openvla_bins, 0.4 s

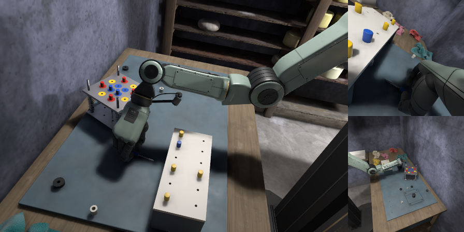R -130 118 743, -12 75 66, -43 56 -71, 10, tips 22 36 128, 23 77 130, 8 53 90, -13 49 79. Base. Camera 1493, 12 -75 -66

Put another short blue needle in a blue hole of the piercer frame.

132 105 108 128 128 128 22 128 128 128 128 128 128 128 128 128 128 128 128 128 128 128
